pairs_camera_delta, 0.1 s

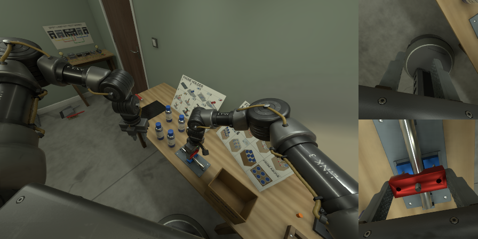R 82 197 714, 0 70 71, -72 49 -48, 75. L -191 91 589, 0 70 71, 99 7 -7, 39. Base. Camera 726, 0 -70 -71

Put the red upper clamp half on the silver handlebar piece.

R: position x=+0 y=+5 z=+4 grip=-10 | L: position x=+0 y=+0 z=+0 | base forward=+0 left=+0 turn_left=+0.0
